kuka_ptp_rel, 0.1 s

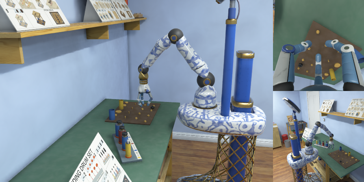R joints -10 29 -19 113 15 40 -17, 478 -41 145, 0 1 -100, 100 -2 0, 43, tips 0 -29 147, 26 15 147, -25 14 147. Torso joints 533. Base. Camera 43 1728 772, 26 -93 -28, -97 -26 -3

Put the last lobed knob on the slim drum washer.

PTP_REL {A1 4.62, A2 0.77, A3 1.80, A4 -0.85, A5 -1.26, A6 -0.22, A7 -9.21}
